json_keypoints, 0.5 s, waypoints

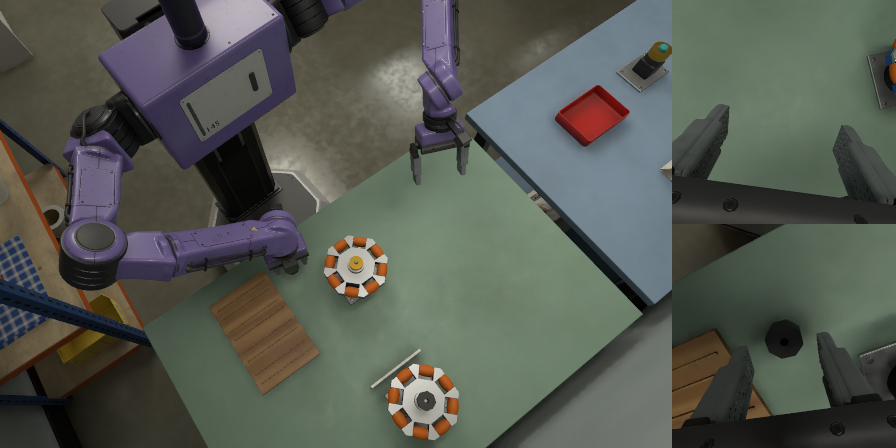R 412 -103 49, 0 0 -100, 31 95 0, 58. L 509 273 189, 42 -21 -88, -46 -89 0, 94. Base. Camera 755 -202 1133, -30 21 -93, 64 76 -3
{"right": {"points": [412.6, -102.6, 169.1, 400.1, -140.0, 49.3, 424.3, -66.2, 49.0]}, "left": {"points": [458.9, 298.5, 295.1, 483.1, 222.4, 189.0, 535.3, 323.5, 189.4]}, "base": [0.0, 0.0, 0.000]}

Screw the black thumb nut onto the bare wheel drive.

{"right": {"points": [411.1, -101.9, 135.1, 399.1, -139.3, 15.3, 422.6, -65.2, 15.0]}, "left": {"points": [458.9, 298.6, 295.0, 483.1, 222.3, 189.0, 535.3, 323.7, 189.3]}}
